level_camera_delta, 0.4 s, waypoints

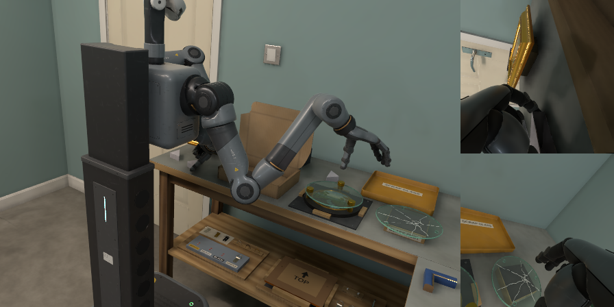R 435 400 1024, 21 98 2, 97 -21 10, 96, tips 17 -13 122, 29 106 123, 6 107 125, -18 107 121. L -102 601 1396, -60 80 10, -9 6 -99, 49, tips 16 -1 124, 28 -90 125, 6 -44 71, -13 -40 64. Base. Camera 622, 3 36 93, 100 -7 0

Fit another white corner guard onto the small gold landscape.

R500500500 L486457532501491502497t500498500i500503500m500500500r500500500 B500500500
